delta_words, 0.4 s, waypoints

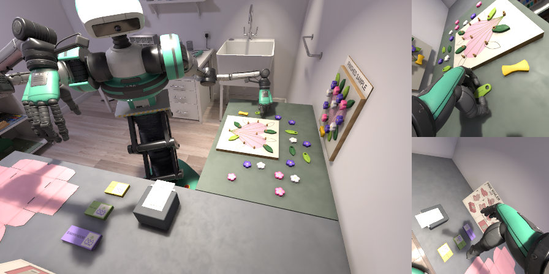R -380 276 408, 0 100 0, 19 0 -98, 96, tips 15 -12 123, 21 106 124, 4 106 125, -13 107 122, -28 104 102. L 286 658 973, -1 100 8, 6 -8 100, 19, tips 17 -23 106, 17 -70 108, 6 -44 74, -10 -40 66, -21 -39 59. Base. Camera 667, -4 65 76, 100 7 0

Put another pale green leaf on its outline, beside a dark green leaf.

R right 0 L down 9 near 1 tipaway 0 close 9t501495500i500507499m500500500r500499500l500500500 B500500500
